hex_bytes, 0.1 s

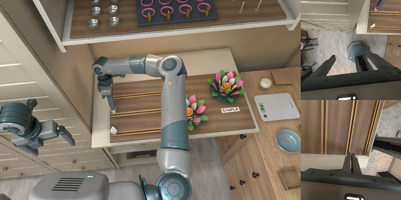R -242 1024 557, 3 95 -30, 10 -31 -95, 4. L -398 798 267, 0 100 0, 97 0 26, 128. Base. Camera 1120, -4 86 50, 100 4 0

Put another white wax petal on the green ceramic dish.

92688A7A485284866FF41800800800800800800000800800800
